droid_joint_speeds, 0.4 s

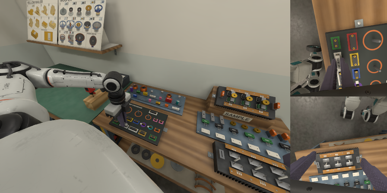R joints 125 47 -99 109 -62 98 -118, 392 -202 235, 0 0 -100, 0 100 0, 128. L joints 98 90 -106 136 85 -85 -27, 291 347 26, 0 0 -100, 96 28 0, 11. Torso joints 351. Base. Head 41 40. Camera 134 56 471, 58 50 -64, 66 -75 0

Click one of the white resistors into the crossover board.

[0.00, 0.00, 0.00, 0.00, 0.00, 0.00, 0.00, 0.00, 0.00, 0.00, 0.00, 0.00, 0.00, 0.00, 0.00, 0.84, 0.001, 0.000, 0.000, 0.000, 0.00, 0.00]
